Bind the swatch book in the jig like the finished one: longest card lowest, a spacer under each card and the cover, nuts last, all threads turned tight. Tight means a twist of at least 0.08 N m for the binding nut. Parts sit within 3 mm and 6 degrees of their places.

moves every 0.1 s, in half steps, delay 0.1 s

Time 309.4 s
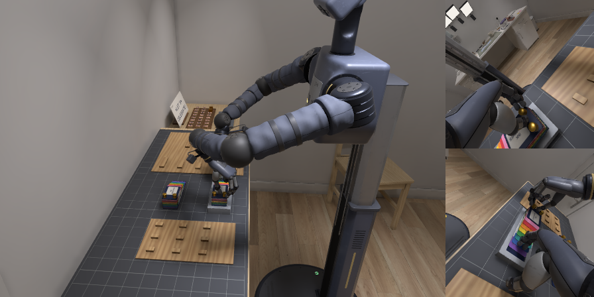C529 R503688547499600498493498400068t515505624i524588625m506588625r490541566l478539559e551618630 L504679499500600500407500537015t515469624i524439626m506438625r490460566l479461560e512606445

Lm500505500
Lt500496500m500501500
Lt500495498i499503498m500503498l500500499
Lt501483493i498509496m499509495r500499498l500500498
Lt503474489i497513495m499514493r500500497l501500497
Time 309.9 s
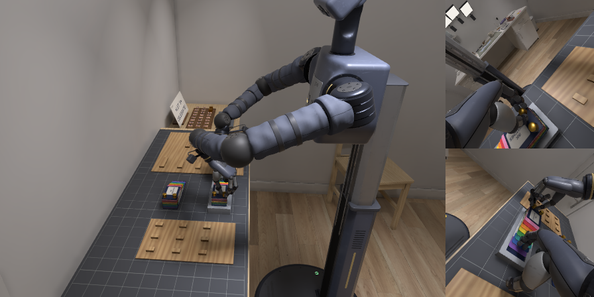C529 R503688547499600498493498400068t515505624i524588625m506588625r490541566l478539559e551618630 L504679499500600500407500537009t515466624i524443625m506441625r490460566l479461559e512606445

Lt502481493i498510496m499510495
L500500500500514500500t502481493i498510496m500510495r500500497l501500497
L500500500500538500500r500500497
L499500502500562500500m500509496l500500498
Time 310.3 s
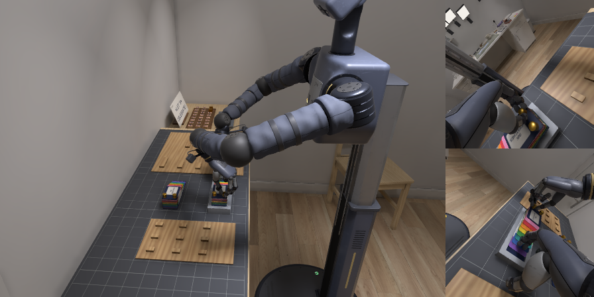C529 R503688547499600498493498400068t515505624i524588625m506588625r490541566l478539559e551618630 L504679499500600500410500545007t516465624i523444625m506443625r491460562l480461556e512606446

L497500501500580500500t500481492r500500497l500500498
L496498501500588500500
L496498501500590500500t497482493m500507497r499499497l500499498
L496498501499590502500t495481493i498514495
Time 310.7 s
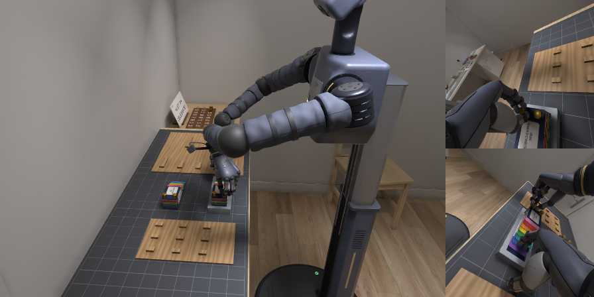C529 R503688548499600498492498400068t515505624i524588625m506589625r490541566l478539559e551618630 L504679499500600501452500588005t521463623i524442625m505445624r491460559l479461554e510602452

L496500499499592502500t493479491i497516494m500507496
L494498500499592502500t491478490i496517493m500507496r500499499l500499499
L494498500499590502500t488480491m501505497
Rm500501501 L496498501500584500500t486483493m501503499r500499499l500499499
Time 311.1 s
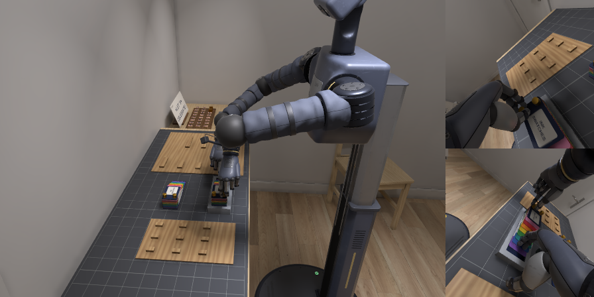C529 R503688547499600498492498400068t515505624i524588625m506589625r490541566l478539559e551618630 L504679499500600500519500598000t526459622i524441626m505449622r490459557l478460552e508596455

L496498501500572500500t484485493i498516494m501500500r500499499l500499499
L495498503500550500500t483487493i498515494m501496502
Lt483490495i498512496m501493504r500498499
L492498504502504501500t483492496i497512495m501491504
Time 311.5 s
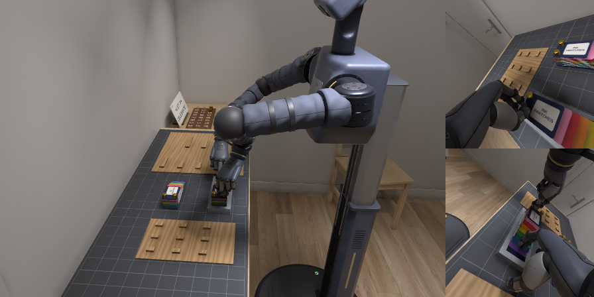C529 R503688547499600498492498400068t515505624i524588625m506588625r490541566l478539559e551618630 L504679499501600499561500579000t527457621i525442626m505453620r490458556l478458551e507590454

Lt483493497i497514495
Lt484494497
Ri500500501m500501502 Lt494497499i498507497m500496502
Lt500499500i499500500m500501500
Lt500501500i499498500m500499500
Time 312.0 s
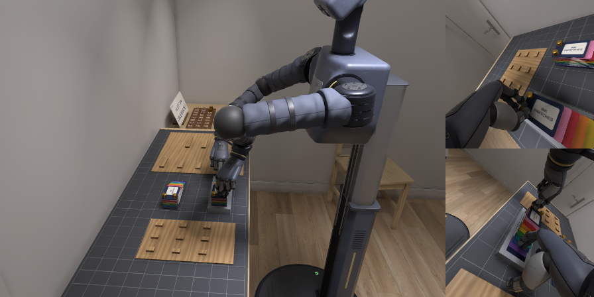C529 R503688547499600498492498400068t515505624i524588625m506588625r490541566l478539559e551618630 L504679499501600499561500579000t526458622i525441626m505453620r490457556l478458551e507590453

L495500503t499503500i500497500m500497501
L495500503t499504500i500496500m500495501
Rm500502501 Lt496509501i500494499m500487502r500501502l500501501
Lt491512502i499496499m501482504r500504504l501503503
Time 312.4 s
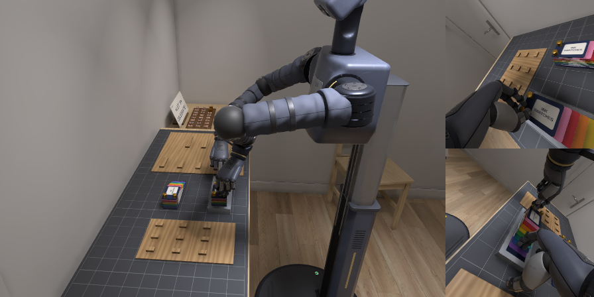C529 R503688547499600498492498400068t515505624i524588626m506588626r490541566l478539559e551618630 L504679499501600499562500579002t527461622i525438626m505452620r490457556l478458551e507590453

Lt491508502m501480505r500501505l501502505
Lt493504501i499500500m502484504r500501503
Lt496501501m501496502r500499504l500500502
Lm500503500r500500503l500500502
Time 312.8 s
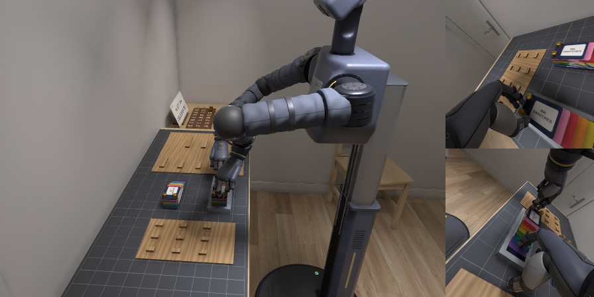C529 R503688547499600498493498400068t515505624i524588626m506588626r490541566l478539559e551618630 L504679499500600500562500579024t518471624i524434625m506431625r490459561l479461555e507590453

Rm500502500 Lm500505500r499499503
Lt499500500r500500502l500500502
hold
L498500499r500501501l501500502
